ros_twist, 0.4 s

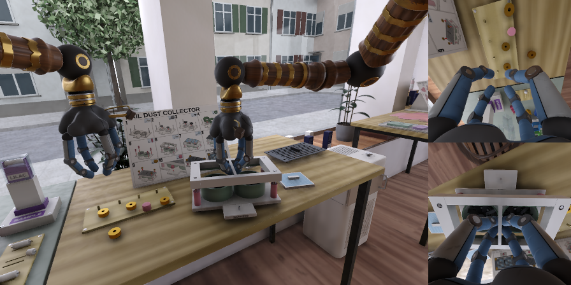R 483 -111 103, 0 -1 -100, 94 34 0, 9, tips 0 -14 178, 15 1 178, 1 15 177, -13 -1 178. L 639 243 147, 0 0 -100, -87 -49 0, 40, tips 0 30 179, 30 0 179, 0 -30 179, -30 0 179. Base. Camera 8 219 378, 83 -47 -31, -51 -86 -6

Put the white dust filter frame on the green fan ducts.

right_twist: {linear: {x: 0.000, y: 0.000, z: -0.035}, angular: {x: 0.00, y: 0.01, z: 0.00}}
right_gripper: {position: 0.014}
right_thumb: {thumb_x: -0.005, thumb_y: -0.035, thumb_z: 0.018}
right_index: {index_x: 0.048, index_y: 0.027, index_z: 0.026}
right_middle: {middle_x: 0.024, middle_y: 0.039, middle_z: 0.020}
right_ring: {ring_x: -0.040, ring_y: -0.025, ring_z: 0.020}
left_twist: {linear: {x: 0.000, y: 0.000, z: 0.000}, angular: {x: 0.00, y: 0.00, z: 0.00}}
left_gripper: {position: 0.040}
left_thumb: {thumb_x: 0.000, thumb_y: 0.000, thumb_z: 0.000}
left_index: {index_x: 0.000, index_y: 0.000, index_z: 0.000}
left_middle: {middle_x: 0.000, middle_y: 0.000, middle_z: 0.000}
left_ring: {ring_x: 0.000, ring_y: 0.000, ring_z: 0.000}
cmd_vel: {linear: {x: 0.000, y: 0.000}, angular: {z: 0.000}}
